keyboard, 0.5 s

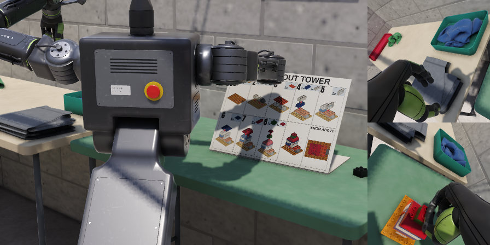R -90 444 1839, -1 100 3, -52 -3 85, 0, tips 17 40 105, 20 50 106, 7 44 65, -10 41 57, -21 40 52. L -437 233 1919, 0 100 0, 22 0 -98, 41, tips 15 -19 124, 24 -75 125, 7 -75 125, -10 -40 66, -21 -39 60. Base. Camera 564, 0 25 97, 100 1 0

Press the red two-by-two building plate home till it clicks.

R> a3 r12 w4 i1 middle 0 1 -1 ring -1 1 -1 little 0 1 -1 L> f1 w2 x1
